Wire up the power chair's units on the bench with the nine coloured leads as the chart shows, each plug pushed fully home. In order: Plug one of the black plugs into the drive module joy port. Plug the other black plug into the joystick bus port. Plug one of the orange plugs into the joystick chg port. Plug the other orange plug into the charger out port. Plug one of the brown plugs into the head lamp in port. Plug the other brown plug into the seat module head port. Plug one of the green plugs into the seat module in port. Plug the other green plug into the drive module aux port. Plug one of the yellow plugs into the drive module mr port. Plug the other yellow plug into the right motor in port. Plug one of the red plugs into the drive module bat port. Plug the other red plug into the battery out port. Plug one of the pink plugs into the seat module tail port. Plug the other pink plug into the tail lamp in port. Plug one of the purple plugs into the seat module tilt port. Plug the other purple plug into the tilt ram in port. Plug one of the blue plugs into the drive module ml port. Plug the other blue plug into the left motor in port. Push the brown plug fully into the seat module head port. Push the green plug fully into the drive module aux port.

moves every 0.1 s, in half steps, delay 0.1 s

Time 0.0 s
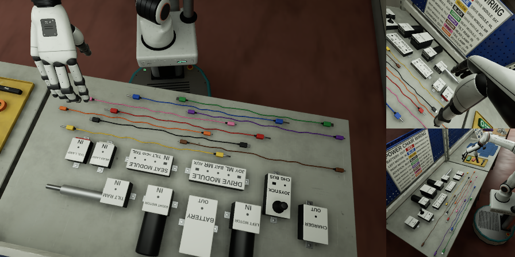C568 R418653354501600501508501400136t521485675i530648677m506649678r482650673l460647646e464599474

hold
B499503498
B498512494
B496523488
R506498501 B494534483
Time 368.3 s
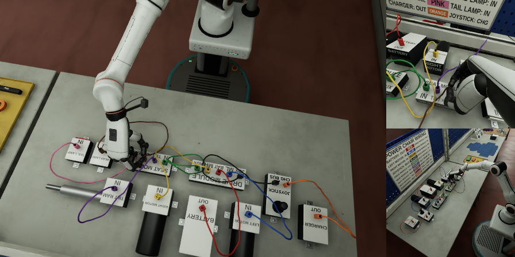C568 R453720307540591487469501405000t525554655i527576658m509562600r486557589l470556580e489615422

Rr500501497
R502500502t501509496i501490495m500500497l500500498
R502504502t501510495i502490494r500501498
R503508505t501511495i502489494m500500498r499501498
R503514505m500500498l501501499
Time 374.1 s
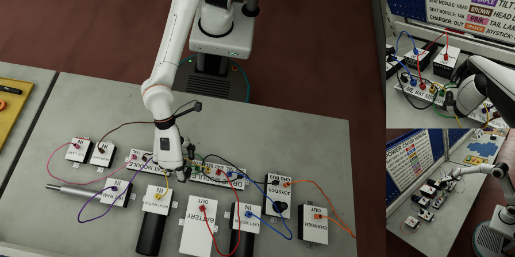C568 R498711299542591493481501402011t524543655i525590656m509561606r486557594l470556585e507607422

R521526496
R526526495
R521522498
R515514499498500500500
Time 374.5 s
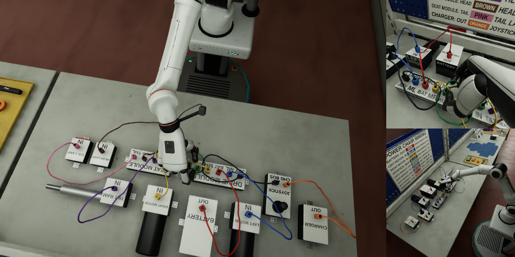C568 R502717298542591493482501402011t524543655i525590657m509562605r486557594l470556585e508608420

R508506502
hold
hold
hold
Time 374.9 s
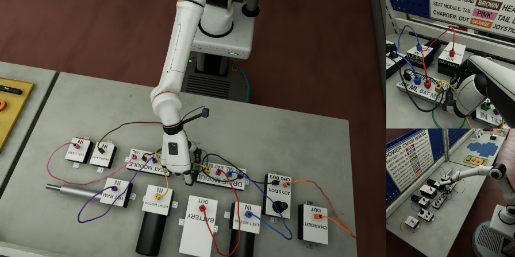C568 R504719298542591492482500402011t524543655i525590657m509562605r486557594l470556585e508608420

Rt501505500i501495500
hold
Ri500495500
Rt500503500i500495500
Ri500495500
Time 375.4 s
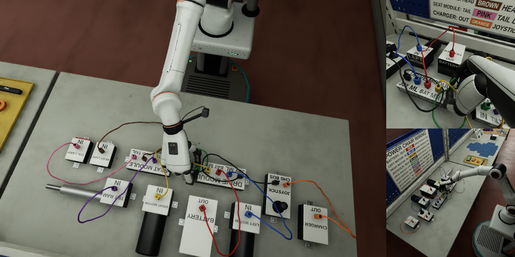C568 R504719298542591492482500402004t525548655i525585657m509562605r486557594l470556585e508608420

Rt500503500i501495500
Rt500503500i501495500
Rt500504500i501495500
Rt499504500i500495500
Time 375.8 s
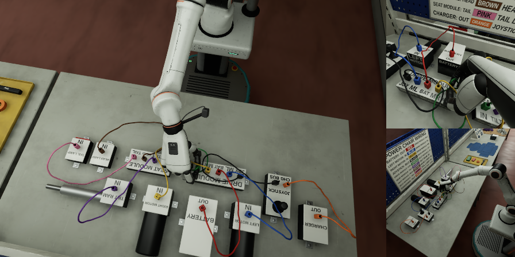C568 R504719298542591492482500402000t525551655i526579657m509562605r486557594l470556585e508608420

Rt500504500i500495500
Rt500504500i501495499
Rt500505499i500498499
Rt500505497i501494497m500500499r500500499l501500499
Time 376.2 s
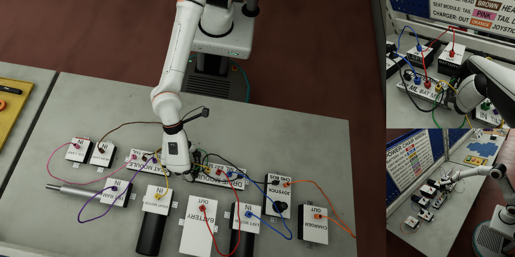C568 R504719298542590492482500402000t525554656i527576658m509562605r486557594l470556585e508608420

Rm500500497r500500497l501500497
Rm500500496r500501496
Rt500506497i501494497m500500496l500501497
Ri501493496m500500496r500501497l500501498
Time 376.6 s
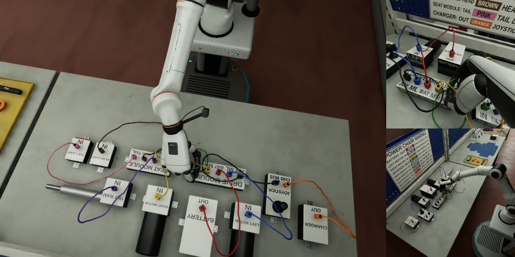C568 R504719298542591492482500402000t524553655i526575658m509562602r486558590l470556582e508608420

Rt500507497r500501497l500501498
hold
Rt501508496i502492495m500500498r500500498l500500498
R502502502
R502506502t501510496i502491495m500500497r499500498l500500498
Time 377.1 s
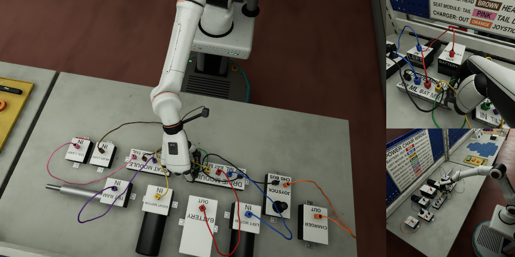C568 R504719298542591492482500402000t525553655i527575657m509563598r486558587l469557579e508608420

R503510503
R503514503t501511495i502490494m500500498r500501498
R503518503
R503520503t501512495i502488494m500500498r500501498l501501498
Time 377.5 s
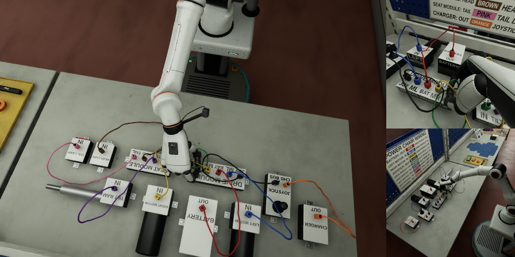C568 R504719298542590492481500402000t525553655i528575657m509563596r486558585l469557577e508609419

R503520503
Rt500514494i500487493m500500498
hold
Rt501515494i501486493m500500498r500501499l500500499
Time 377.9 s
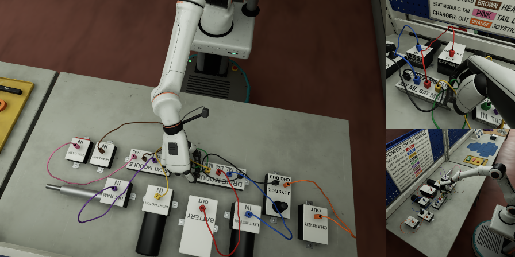C568 R504719298542590492481500402000t525553655i526575657m509563594r486559584l469558576e508609419

hold
R503512503t501513494i502489493m499500500
R502502502t500502498i500501497m500498504r500499503l501499502
R502498502t499490500i498514500m500499506r500495506l502496505
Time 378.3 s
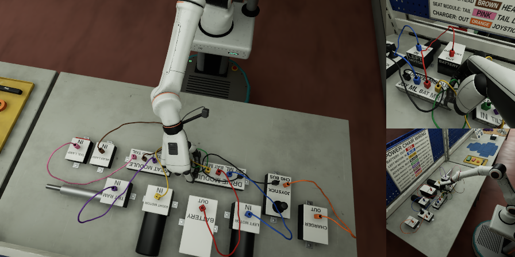C568 R504719298542590492482500402000t525553654i526576656m509562594r486560583l469558575e508609419

Rt500485502i498519500m500497507r500498509l501498508
R500496500t500484502i498517501m500498507
Rt500493501i499507500m499499507r500501505l500501504
Rt500499499m499503508l500500502
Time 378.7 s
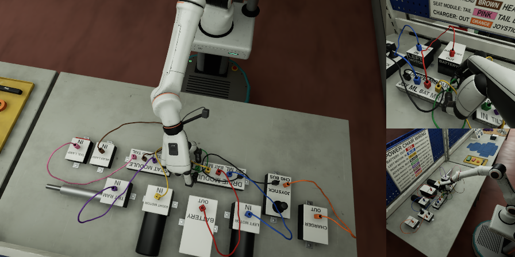C568 R504719298542591492482500402018t524538656i524595656m509560603r486557592l470556583e508609419

Rm499504507
R495486505t500501499
R486468507m500501499
R479444514m500500497
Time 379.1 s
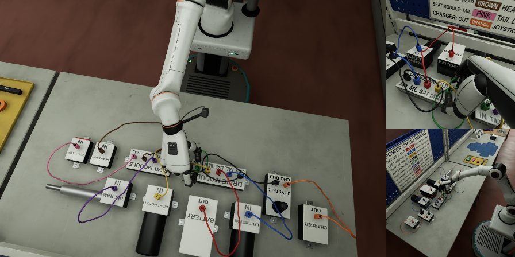C568 R502716298542590492481500402019t524539654i524595657m508563609r486557594l470555584e508607421

R476428528
R482424547m500499498
R498434565
R514446579
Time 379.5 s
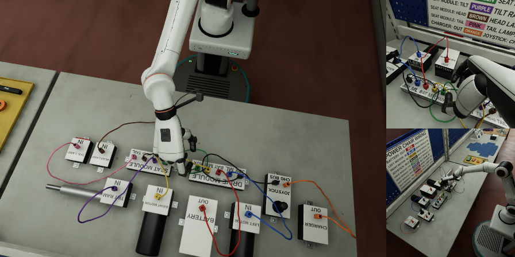C568 R499701307542590491481499402018t524539654i524595656m508562606r486557594l470555584e510599433

R523458585502498500500
R528466588
R532472589
R533476587
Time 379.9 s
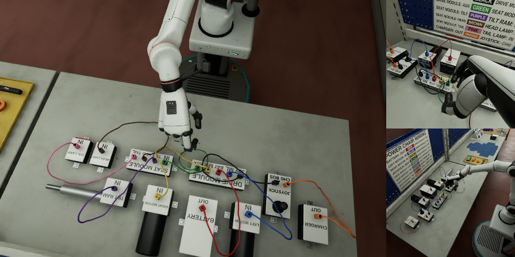C568 R505693326541591491481499402018t524539654i524595656m508562605r486557594l470555584e517591450

R534480583
R528484571
R521490554
R513494533
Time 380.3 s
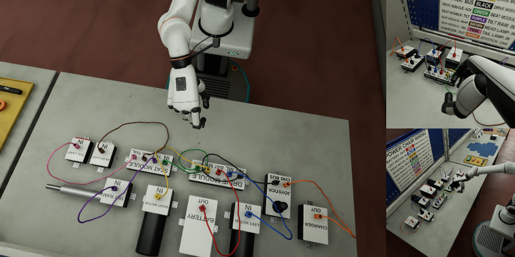C568 R511689341541591491481499402018t524539654i524595656m508562605r486557594l470555584e524588465

R507498514
hold
hold
hold
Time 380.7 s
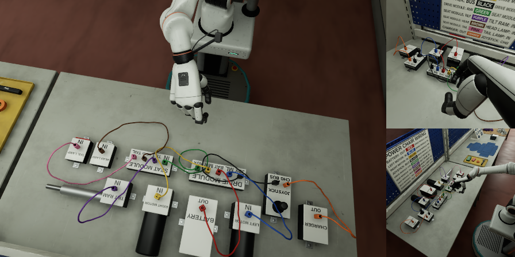C568 R512689342542591492482500402018t524539654i524595656m508562605r486557594l470555584e524587466

hold
hold
hold
hold
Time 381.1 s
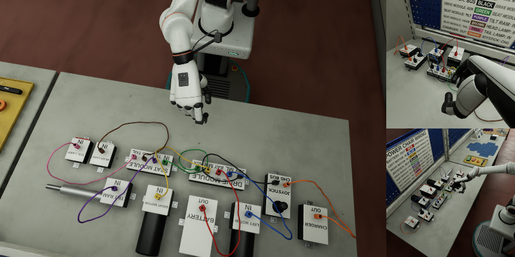C568 R512689342542591492482500402018t524539654i524595656m508562605r486557594l470555584e524587466

hold
hold
hold
hold
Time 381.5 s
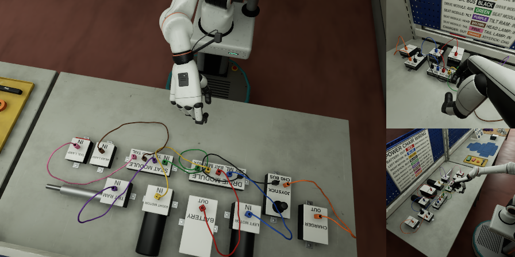C568 R512689342542591492482500402018t524539654i524595656m508562605r486557594l470555584e524587466

done
